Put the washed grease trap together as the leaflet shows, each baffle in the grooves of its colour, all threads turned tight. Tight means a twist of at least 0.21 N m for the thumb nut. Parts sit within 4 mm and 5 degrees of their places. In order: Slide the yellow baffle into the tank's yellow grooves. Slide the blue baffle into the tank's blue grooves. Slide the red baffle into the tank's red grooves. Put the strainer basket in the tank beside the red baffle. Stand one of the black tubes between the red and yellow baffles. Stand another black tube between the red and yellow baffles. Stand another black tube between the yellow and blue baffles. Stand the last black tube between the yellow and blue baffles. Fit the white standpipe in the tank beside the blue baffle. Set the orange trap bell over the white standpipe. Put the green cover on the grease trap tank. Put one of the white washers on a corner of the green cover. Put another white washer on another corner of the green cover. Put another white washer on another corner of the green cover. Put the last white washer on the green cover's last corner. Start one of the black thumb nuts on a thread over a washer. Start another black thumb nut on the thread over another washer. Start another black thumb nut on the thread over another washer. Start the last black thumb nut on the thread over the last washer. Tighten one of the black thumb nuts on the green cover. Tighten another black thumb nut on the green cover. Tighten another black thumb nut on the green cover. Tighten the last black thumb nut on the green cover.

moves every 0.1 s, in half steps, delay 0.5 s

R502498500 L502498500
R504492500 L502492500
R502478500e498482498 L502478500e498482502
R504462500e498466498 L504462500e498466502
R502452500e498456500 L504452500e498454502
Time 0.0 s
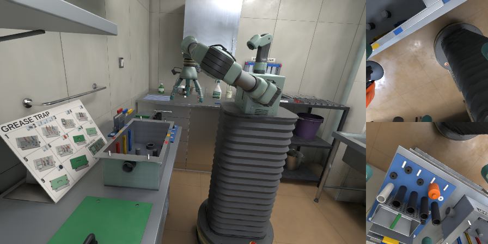C518 R508543557500600500493500400142t500418647i571541647m429541647e533505619 L507543482500600500506500600142t500582647i571459647m429459647e530500417

R504458500e498460500 L504458500e496460501
L504474500
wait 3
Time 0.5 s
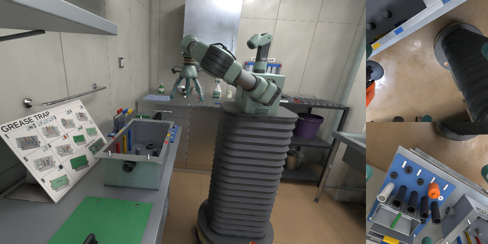C518 R508541557500600500493500400142t500418647i571541647m429541647e533503619 L507541482500600500506500600142t500582647i571459647m429459647e530498417

hold
hold
Rt500502500i499499500m501499500 L510500487
Rt500510500i492495500m508495500 L518506470
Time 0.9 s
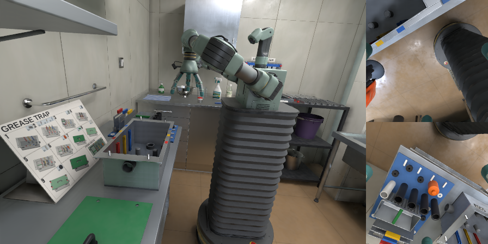C518 R508536557500600500494500400142t500418647i571541647m429541647e533498619 L508536482500600500506500600142t500582647i571459647m429459647e529493417

Rt500512500i490494500m510494500 L531514441
Rt500510500i491495500m509495500 L542522419
Rt500507499i491495499m509495499 L553528398
Rt500506500i491495500m509495500 L561530385
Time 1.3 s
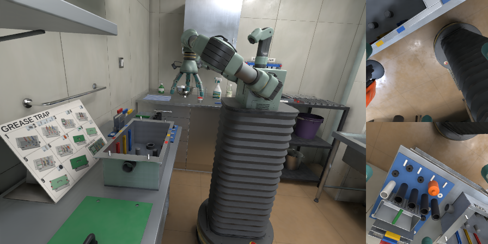C518 R508536557500600500493500400142t500418647i571541647m429541647e533498619 L507536482500600500506500600142t500582647i571459647m429459647e530493417

Rt500505500i491495500m509495500 L563530379
Rt500506500i490494500m510494500 L566532377
Rt500507500i490494500m510494500 L566532377
Rt500508500i490494500m510494500 L566532377
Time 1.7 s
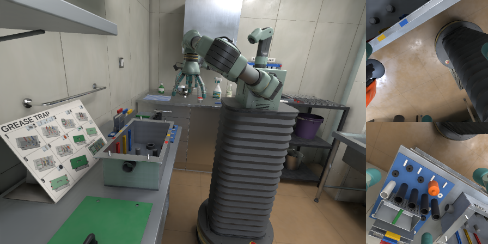C518 R508536557500600500493500400124t500430647i561535647m439535647e533498619 L511538476500600500506500600142t500582647i571459647m429459647e534495411

Rt500508500i490494500m510494500 L564534377
Rt500508500i490494500m510494500 L563534379
Rt500508500i489494500m511494500 L561532385
Rt500508500i489494500m511494500 L557528394
